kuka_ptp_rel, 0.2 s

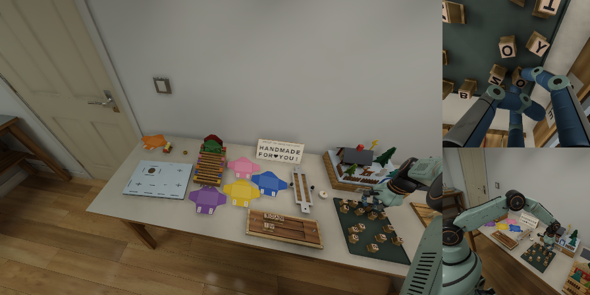R joints 33 54 69 5 50 -19, 511 -346 40, 0 0 -100, 95 -30 0, 26, tips 0 29 102, 16 8 148, -14 7 147. Torso joints 283. Base. Head 11 44. Camera 52 226 737, 70 14 -70, 19 -98 0

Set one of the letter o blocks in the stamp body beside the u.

PTP_REL {A1 0.01, A2 -0.20, A3 0.02, A4 -0.01, A5 0.18, A6 0.01}
GRIP(11.1)
SET_index({index_x -2.0, index_y 0.8, index_z -1.0})
SET_middle({middle_x 1.3, middle_y -0.3, middle_z -1.4})
